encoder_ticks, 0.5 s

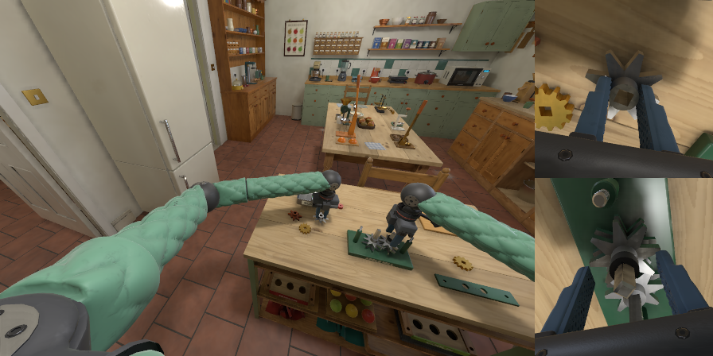R joints 57 55 -65 111 71 -93 -39, 713 -298 899, 0 0 -100, -100 -2 0, 57. L joints 64 21 -77 89 66 -92 76, 797 -34 844, 0 0 -100, 20 -98 0, 25. Torso joints 723. Base. Camera 150 23 1498, 77 25 -59, 31 -95 -1
2694,2669,1303,3308,2856,990,1600,57,2781,2290,1168,3061,2794,1003,2915,25,723,0,0,2048

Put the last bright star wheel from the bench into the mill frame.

2739,2724,1330,3338,2922,951,1580,57,2830,2243,1194,3095,2834,929,2982,0,724,0,0,2048
